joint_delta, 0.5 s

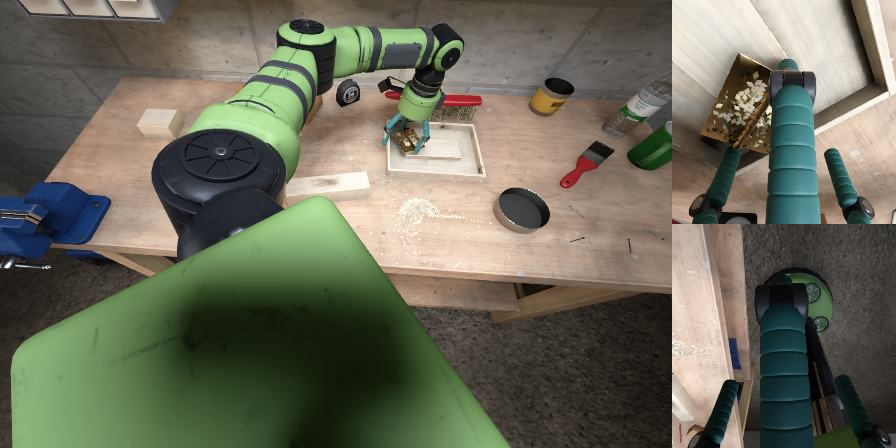R joints 121 41 -99 111 -64 93 -111, 408 -138 280, 0 0 -100, 0 -100 0, 102. L joints 75 54 -83 67 84 -89 -29, 510 412 39, -13 3 -99, -66 -74 6, 88. Torso joints 780. Camera 84 55 549, 25 40 -88, 85 -53 0

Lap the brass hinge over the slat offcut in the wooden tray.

R500500500501500500500501 L482492512491510506613488
